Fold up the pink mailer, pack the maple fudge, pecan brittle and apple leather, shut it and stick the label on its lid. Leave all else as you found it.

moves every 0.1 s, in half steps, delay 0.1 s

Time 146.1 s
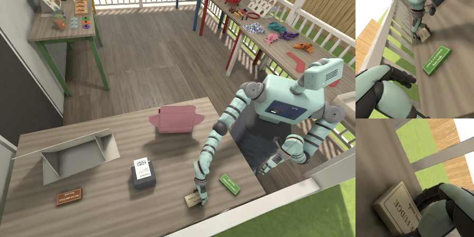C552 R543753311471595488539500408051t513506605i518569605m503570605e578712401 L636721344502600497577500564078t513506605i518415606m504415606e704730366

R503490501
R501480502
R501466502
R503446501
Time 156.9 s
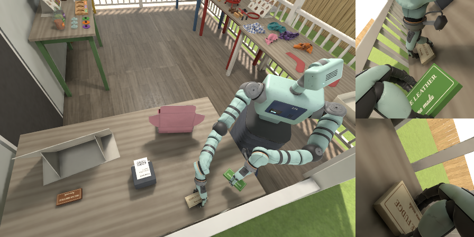C552 R543753311471595488539500408055t513504605i517571605m503573605e578712401 L593731331502600497577500564051t513493604i518430605m503430605e684689353

Rt500514500i500492500m500495500
Rt501518498i500489499m500494499
hold
Ri500488499m500493499
hold
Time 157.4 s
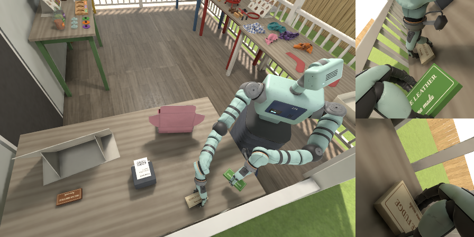C552 R543753311472595488539500408051t513507605i517571605m503571605e578712401 L593731331502600497577500564051t513493604i518430605m503430605e684689353

hold
Rt500516499m500493499
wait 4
R501498502
R501496502
R501490502
R501480502
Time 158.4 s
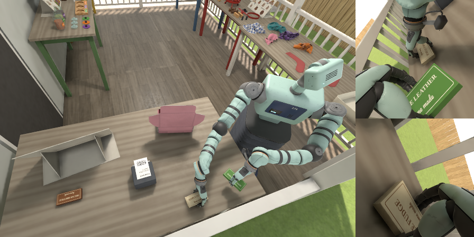C552 R543753311471595488539500408051t513507605i517570605m503571605e578712401 L593731331502600498577500564051t513493604i518430605m503430605e684689353

R503466501
R504446503
R502428504
R501418502
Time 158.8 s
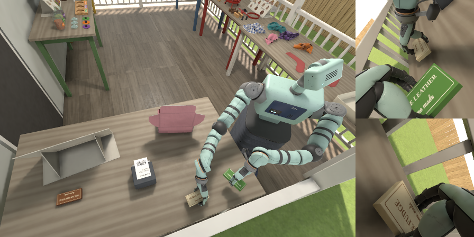C552 R542742312471595488539500408051t513506605i518570605m503570605e576710401 L593731331502600497577500564051t513493604i518430605m503430605e684689353

R503420501
R503450501
hold
hold
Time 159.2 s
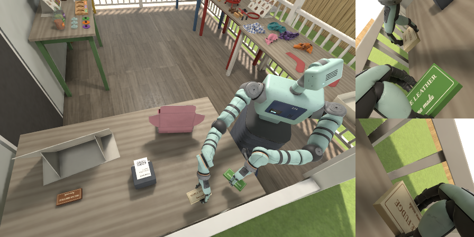C552 R542731311471595488539500408051t513506605i518570605m503570605e575707400 L593731331502600497577500564051t513493604i518430605m503430605e684689353

hold
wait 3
R504494500
hold
R504496503
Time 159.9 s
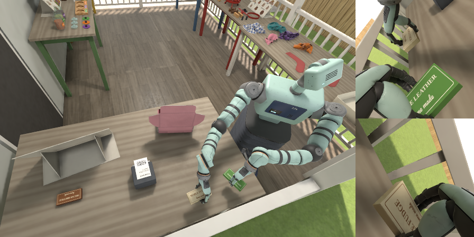C552 R543731311471595488539500408051t513506605i518570605m503570605e575707400 L593731331502600497577500564051t513493604i518430605m503430605e684689353

hold
hold
B496500501
B486500505
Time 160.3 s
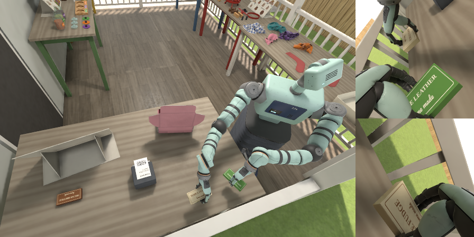C552 R543731311471595488539500408051t513506605i518570605m503570605e575707401 L593732331502600498577500564051t513493604i518430605m503430605e685689353

B472499511
B459498516
B450498520
B445498521
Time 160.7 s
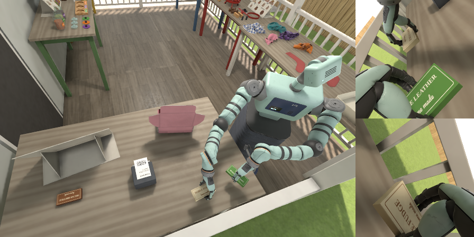C552 R550732317472595487541500409051t513506605i518570605m503570605e580707408 L600732339502600498575500566051t513493604i518430605m503430605e691688363

B444497521
B447497521
B455498518
B466499513
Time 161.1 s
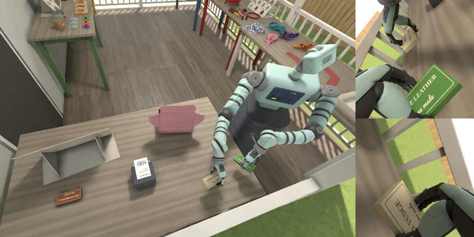C552 R567731333473595485547500412051t513506605i518570605m503570605e590707424 L615731357502600498570500571051t513493604i518430605m503430605e704689387

B480499507
hold
hold
hold
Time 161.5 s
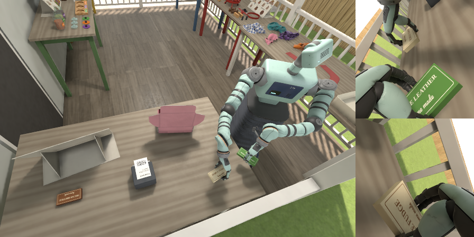C552 R573731340473595484550500413051t513506605i518570605m503570605e594707431 L620731365502600498568500573051t513493604i518430605m503430605e708689398

hold
hold
hold
hold
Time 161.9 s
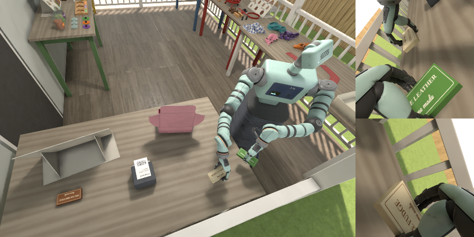C552 R572731339473595484549500413051t513506605i518570605m503570605e594707431 L620731365502600498569500573051t513493604i518430605m503430605e708689397

hold
hold
hold
R533488526500496500500 L539490507500508500500
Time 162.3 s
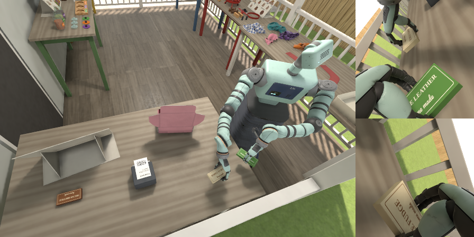C552 R572731339473595485550500413051t513506605i518570605m503570605e594707431 L620731365502600498569500573051t513493604i518430605m503430605e708689397

R565482548500490500500 L578484512500516500500
R579480559500488500500 L599482515500522500500
R585478562500486500500 L606480514500524500500
R586478564502486499500 L607478516502524499500
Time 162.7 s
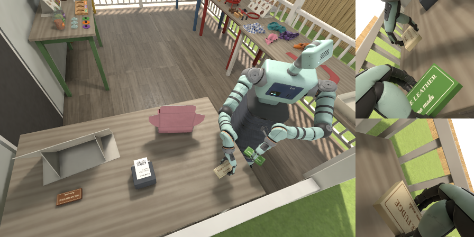C552 R586728349474595482555499417051t513506605i518570605m503570605e594719440 L636728367502600496577501563051t513493604i518430605m503430605e731692388

R584478565502486499500 L605480516504524498500
R587478566502484499500 L607480516502524499500
R587480566502484499500 L608480515502524499500
R587480566502486499500e505518515 L608480515504524498500
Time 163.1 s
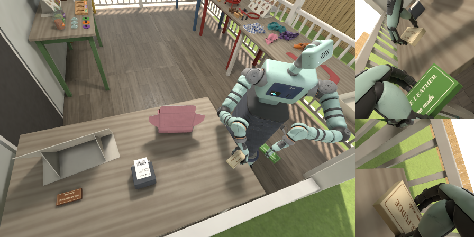C552 R605723363476595479564500423051t513506605i518570605m503570605e594726446 L659724370500600496588502548051t513493604i518430605m503430605e756692386

R584478565504486498500e505512511 L605480516501524497500
R579478559504486498500 L598480516501522497500t502482498i499511499
R569482552502488499500 L585482513502518499500
R540490531 L549490509502510499500
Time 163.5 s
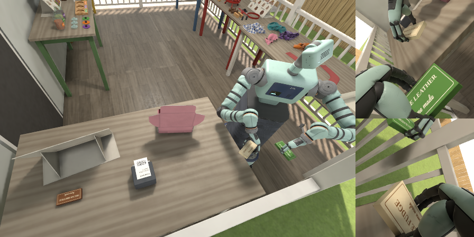C552 R621719375478595477571500430051t513506605i518570605m503570605e595727448 L679721373501600496594501534051t513493604i518430605m503430605e773690389

R513496512
L500498500
hold
hold
